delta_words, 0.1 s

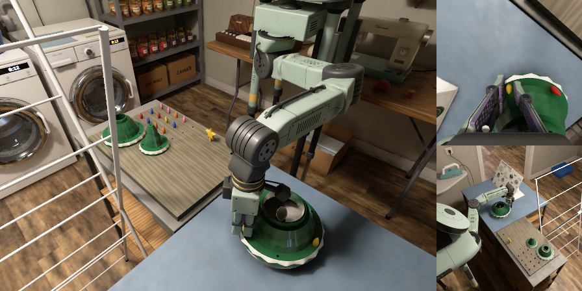R 60 517 344, 0 100 0, 17 0 99, 17. Base. Camera 591, 0 63 77, 100 -1 0

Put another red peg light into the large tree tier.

R left 5 up 28 away 9 tipaway 0 B500500500
